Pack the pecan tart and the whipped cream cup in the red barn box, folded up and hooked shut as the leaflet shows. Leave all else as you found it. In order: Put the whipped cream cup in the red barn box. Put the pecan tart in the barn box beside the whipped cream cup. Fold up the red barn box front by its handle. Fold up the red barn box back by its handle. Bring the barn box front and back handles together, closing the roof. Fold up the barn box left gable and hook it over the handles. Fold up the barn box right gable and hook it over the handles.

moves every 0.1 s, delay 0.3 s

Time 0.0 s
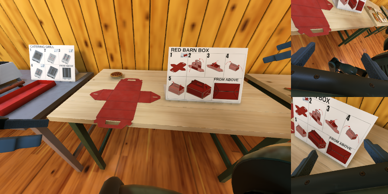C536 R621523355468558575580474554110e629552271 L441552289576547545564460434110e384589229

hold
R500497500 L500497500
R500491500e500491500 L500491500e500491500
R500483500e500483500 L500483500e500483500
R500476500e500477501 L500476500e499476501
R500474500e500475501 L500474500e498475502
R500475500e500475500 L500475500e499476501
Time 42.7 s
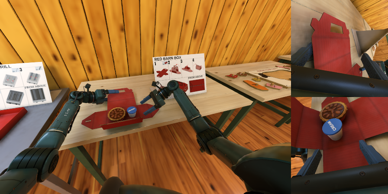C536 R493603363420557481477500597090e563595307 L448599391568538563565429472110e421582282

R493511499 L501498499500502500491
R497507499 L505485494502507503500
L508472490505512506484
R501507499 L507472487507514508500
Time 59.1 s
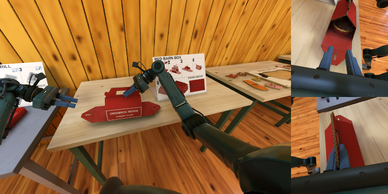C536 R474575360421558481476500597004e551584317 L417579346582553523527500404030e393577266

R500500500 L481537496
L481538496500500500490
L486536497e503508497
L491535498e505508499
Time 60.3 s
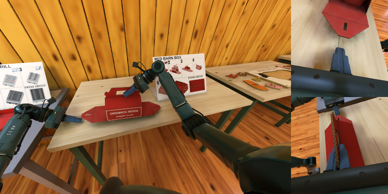C536 R474575360421558481476500597004e551584317 L415609346582553523527500404000e397585263

R494524499501500495500 L503489500
R496524500501500496500 L502489500
R498524501 L504487501
R499525502 L506485502500500500514
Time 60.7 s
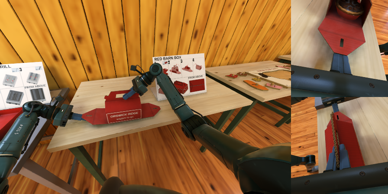C536 R472582359424562482476500597004e550585316 L421606347582553523527500404000e398586263

R500517501 L513479504
R500508500 L520473505500500500517
R500504500 L527472506e509500509
L530475507
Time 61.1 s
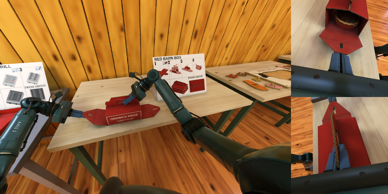C536 R471590360425564482476500597004e550587314 L425598348582553523527500404016e398585264

L532482508
L531487508
L528491507
L524494506
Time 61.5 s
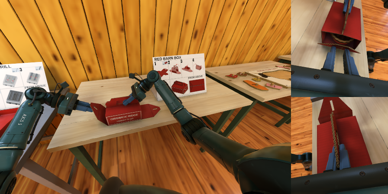C536 R471590360425564482476500597004e550588314 L437588351581553523527500404019e401585268

L514498504
hold
hold
hold
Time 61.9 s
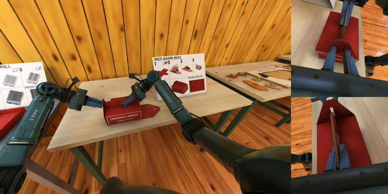C536 R471590360425564482476500597004e550588314 L445586353581553523527500404019e405585271

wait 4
R500503499
R500503498
hold
L501501501
